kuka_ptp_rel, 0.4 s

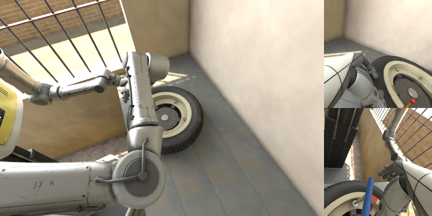R joints 59 30 -59 101 99 -81 -63, 502 20 227, 1 1 -100, -74 67 0, 104, tips 8 -14 131, 25 117 132, 7 117 133, -11 117 129. L joints -7 18 -19 111 23 -36 57, 548 166 106, 27 -76 -59, -94 -34 0, 18, tips 16 -26 121, 18 -75 123, 7 -47 80, -11 -44 71. Torso joints 887. Base. Camera 481 -449 768, 15 58 -80, 91 -40 -12

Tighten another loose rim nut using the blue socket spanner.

R: PTP_REL {A1 1.28, A2 -0.67, A3 -0.93, A4 -0.91, A5 2.88, A6 -6.01, A7 -9.65}
L: GRIP(20.5)
L: SET_thumb({thumb_x 1.0, thumb_y -1.6, thumb_z -0.4})
